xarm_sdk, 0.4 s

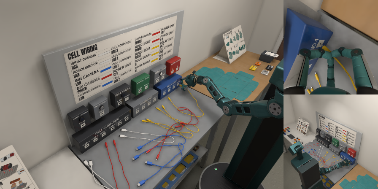R -142 -669 38, -1 -60 -80, 1 80 -60, 0, tips 0 -5 133, 9 5 137, -9 5 137. Base. Camera 1056 7 976, -58 -55 -61, -69 72 1
arm.set_servo_cartesian([-141.8, -669.3, 38.4, -143.0, -0.1, 178.9])
arm.set_gripper_position(3)
arm.move_thumb(0.0, -5.5, 133.2)
arm.move_index(8.6, 5.0, 137.4)
arm.move_middle(-8.8, 5.1, 137.1)
base.move(0.0, 0.0, 0.0)

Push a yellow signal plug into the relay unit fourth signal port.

arm.set_servo_cartesian([-141.8, -678.6, 38.4, -142.7, 0.2, 178.9])
arm.set_gripper_position(1)
arm.move_thumb(0.0, 3.5, 127.1)
arm.move_index(-9.4, -5.0, 120.9)
arm.move_middle(8.0, -4.8, 121.4)
